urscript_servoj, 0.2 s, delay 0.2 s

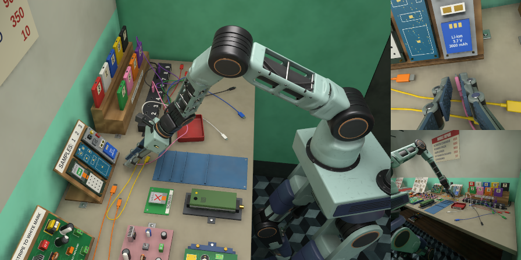R joints 10 55 -22 108 -46 -32 -138, 611 -241 35, 64 -10 -76, -15 -99 0, 17. Torso joints 396. Base. Camera 547 647 1044, -13 -69 -71, -98 18 0
servoj([0.1725, 0.9553, -0.3834, 1.8897, -0.8040, -0.5644, -2.4057])
rq_move(224)
set_torso([0.396])
set_base([0.000, 0.000, 0.0000])

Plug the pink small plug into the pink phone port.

servoj([0.2007, 0.9829, -0.3763, 1.8626, -0.8584, -0.5925, -2.4107])
